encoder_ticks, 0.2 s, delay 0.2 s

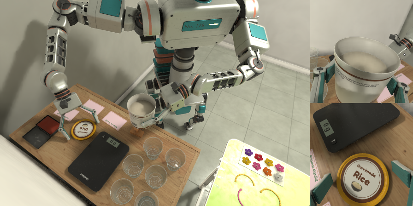R joints 59 107 -75 98 -63 45 114, 463 -662 14, 52 24 -82, 42 -91 0, 134. L joints 82 -14 -78 70 -121 28 -6, 543 -402 180, 17 -95 -27, -99 -17 0, 101. Torso joints 203. Camera 942 -460 752, -60 18 -78, 24 97 4
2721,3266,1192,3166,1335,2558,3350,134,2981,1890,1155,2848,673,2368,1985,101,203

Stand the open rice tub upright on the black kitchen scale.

2714,3286,1246,3186,1308,2604,3368,138,2981,1890,1156,2849,672,2368,1986,97,203
